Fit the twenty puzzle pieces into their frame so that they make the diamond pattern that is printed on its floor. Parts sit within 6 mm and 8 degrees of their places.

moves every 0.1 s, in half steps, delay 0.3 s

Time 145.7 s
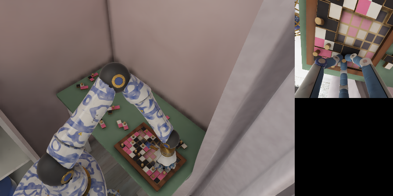C550 R530745358500600500586500551007t500489646i510506647m490505646e481620376

Ri501500500m499500500
Rt500498500i501501500m499501500
Rt500498500i502501500m498501500
Rt500497500i502501500m498501500
Rt500497500i503502500m497502500
hold
hold
R500500500
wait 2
R500494500
R500490500
R500482500
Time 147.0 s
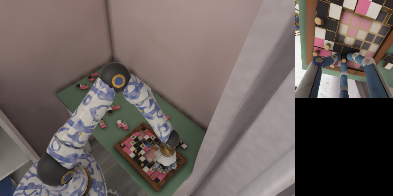C550 R530745358500600500586500551018t500483647i515509647m485508647e481620376

R500478500
R496484503500496500500
R489492508500490500500
R473488520498478500500e473486507
R456482533498464500500e456474507
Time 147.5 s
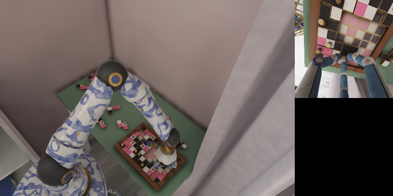C550 R530741358500600500586500552018t500483647i515509647m485508647e480618375

R434486550500446500500e449466502
R419494563500430500500
R413498566500426500500
R410500569500424502500
R411500566500426502500
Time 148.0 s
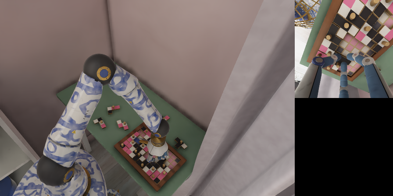C550 R518738367500600500563500578018t500483647i515509647m485508647e471612376

R411500566500426500500
R411500566500426500500
R412500568500426502500e449492508
R412500568500424502500e449496510
R411500566500426502500e451498508
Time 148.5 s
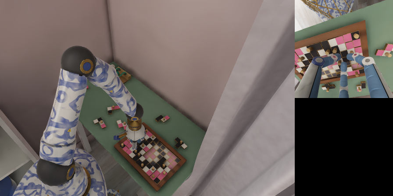C550 R494738385501600500496500600018t500483647i515509647m485508647e457605375

R411498566500426502500
R411498566500426502500
R410500569500424502500
R413500566502428500500
R425500555502438500500
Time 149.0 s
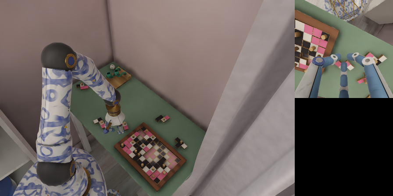C550 R472738402500600500437501578018t500483647i515509647m485508647e443604377

R441500542500450502500
R463506528500468502500
R477512517500482502500
R489516508500492502500
R496518503
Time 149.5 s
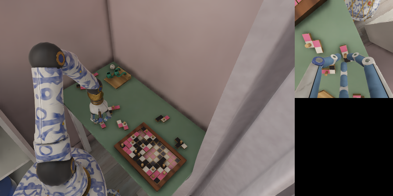C550 R449739418500600499403500524018t500483647i515509647m485508647e433606380

R502514500502500500500
hold
R500502500
hold
hold
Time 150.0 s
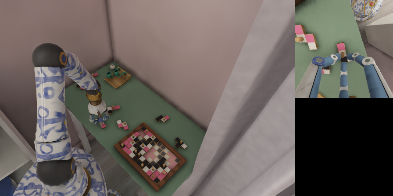C550 R448743420500600500402500518018t500483647i515509647m485508647e433609383

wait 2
R504506501
R509512502
R507518503
R502522502
R500518500
R500510500t500503500i497498500m503498500
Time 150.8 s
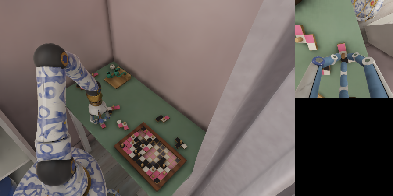C550 R448744420500600500402500518018t500483647i515509647m485508647e433610384

Rt500505500i495497500m505497500
Rt500505500
Rt500505500i495497500m505497500
Rt500501499i498499499m502499499
Rt500504498i494497497m506497497
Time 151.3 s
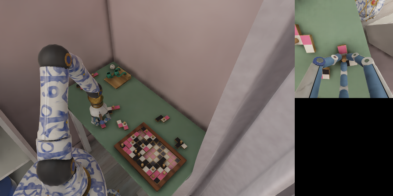C550 R449748420500600500402500518015t500485647i514508647m486508647e435613387

Rt500507496i490494494m510495494
Rt500509496i489493493m511494493
R500498498t500508496
R500494498m510494494
R500486500i490494494
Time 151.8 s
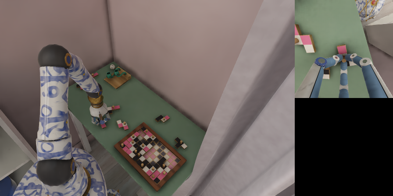C550 R449748420500600500402500518008t500488647i511506647m490506647e435613387

R504472499500504500500e487484484
R509460494500510500500
R519452484500524500500
R531452473500540500500
R546468462498558500500
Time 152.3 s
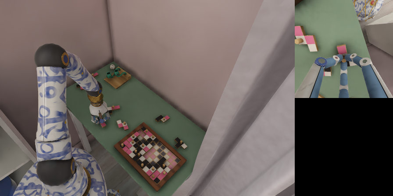C550 R449743420500600500402500520007t500488646i510506647m490506646e433611385

R558490454498572500500
R564500451500580498500
R563500449500582498500
R561500447498580500500e516498499
R563500449498578500500e517502503
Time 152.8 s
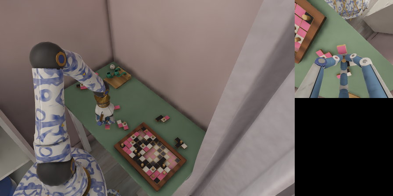C550 R461736410500600500424500565007t500488646i510506647m490506646e435604377

R563500449500580500500e521502502
R563500447500580498500e525502501
R563500447498580498500e525506503
R563500449498580500500e525508505
R563500449500580500500e526510507
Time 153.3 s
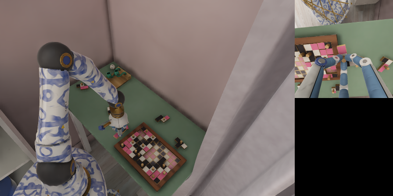C550 R478736396500600501491499600007t500488646i510506647m490506646e441603377

R561500449500578498500e527512511
R561500449500578498500e529514513
R563500449500580498500e533518512
R561500447500580500500e533522512
R561500447500578500500
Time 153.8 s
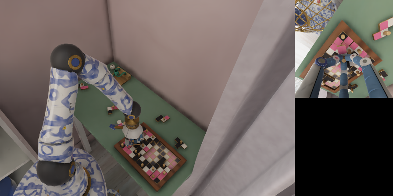C550 R494736382500600500562500578007t500488646i510506647m490506646e448606378

R553498457500566498500
R540500468498552498500
R526508477498534500500
R516516487500520500500
R507524495
